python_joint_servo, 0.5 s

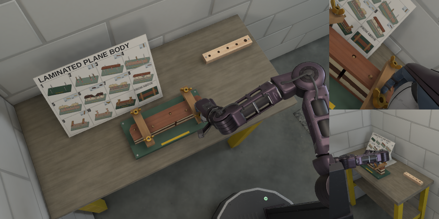R joints 84 101 -104 118 42 -79 105, 316 -514 129, 0 -1 -100, 25 -97 1, 18, tips 13 18 104, 13 60 106, 6 38 56, -8 34 50, -18 34 45. Torso joints 725. Base. Camera 529 -175 1177, -8 -34 -94, -98 19 1
arm.servo_j([1.467, 1.762, -1.823, 2.067, 0.740, -1.372, 1.826])
arm.gripper.move(0.018)
arm.move_thumb(0.013, 0.018, 0.104)
arm.move_index(0.013, 0.060, 0.106)
arm.move_middle(0.006, 0.038, 0.056)
arm.move_ring(-0.008, 0.034, 0.050)
arm.move_little(-0.018, 0.034, 0.045)
torso.move(0.725)
base.move(0.000, 0.000, 0.000)

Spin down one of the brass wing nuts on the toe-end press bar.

arm.servo_j([1.492, 1.790, -1.748, 2.095, 0.790, -1.437, 1.759])
arm.gripper.move(0.017)
arm.move_thumb(0.013, 0.019, 0.104)
arm.move_index(0.013, 0.060, 0.105)
arm.move_middle(0.005, 0.037, 0.062)
arm.move_ring(-0.008, 0.034, 0.055)
arm.move_little(-0.018, 0.033, 0.048)
